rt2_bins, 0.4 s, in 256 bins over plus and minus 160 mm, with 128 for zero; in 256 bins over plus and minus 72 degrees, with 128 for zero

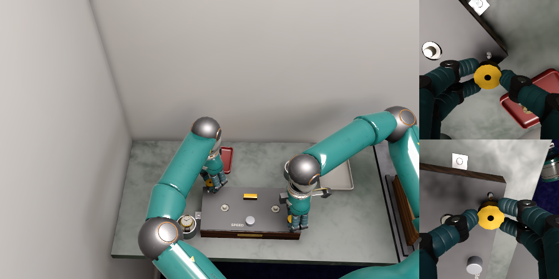R 380 -11 899, 0 0 -100, -96 30 0, 18, tips 0 -19 145, 12 16 146, -12 17 147. L 589 134 897, 0 0 -100, 97 26 0, 17, tips 0 18 145, 12 -18 146, -12 -15 146. Base. Camera -27 391 1963, 56 -24 -79, -45 -89 -4

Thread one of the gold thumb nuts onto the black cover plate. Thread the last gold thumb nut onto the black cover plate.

0 125 123 121 128 128 128 247 128 128 128 128 128 128 128 128 128 126 136 121 128 128 128 249 128 128 128 128 128 128 128 128 128 128 128 128
